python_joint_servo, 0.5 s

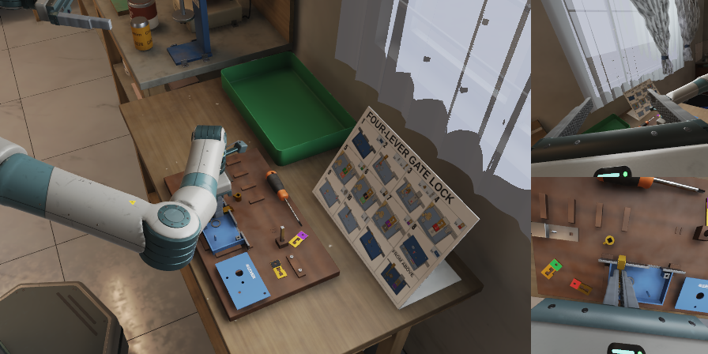R joints 59 66 -76 106 74 -80 -117, 529 -427 43, 1 0 -100, -38 -92 -1, 5. L joints 91 33 -79 135 21 -47 -111, 557 -101 512, 56 -83 -7, -83 -55 -12, 128. Torso joints 775. Base. Camera -51 -1135 1125, 51 47 -72, 67 -74 0
right.servo_j([1.032, 1.143, -1.321, 1.850, 1.288, -1.388, -2.048])
right.gripper.move(0.005)
left.servo_j([1.597, 0.577, -1.384, 2.348, 0.374, -0.829, -1.933])
left.gripper.move(0.128)
torso.move(0.775)
base.move(0.000, 0.000, 0.000)

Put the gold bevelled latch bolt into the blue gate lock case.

right.servo_j([1.029, 1.141, -1.322, 1.847, 1.286, -1.385, -2.048])
right.gripper.move(0.000)
